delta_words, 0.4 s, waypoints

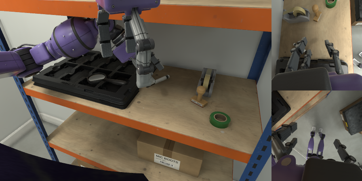R -17 159 313, 0 100 0, 35 0 -94, 128. L 49 343 615, 62 78 -7, -22 9 -97, 60. Camera 445, -2 56 83, 100 4 0

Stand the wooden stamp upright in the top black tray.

R right 0 tipaway 0 L right 125 up 18 near 50 tipnear 7 ccw 3 tipright 9
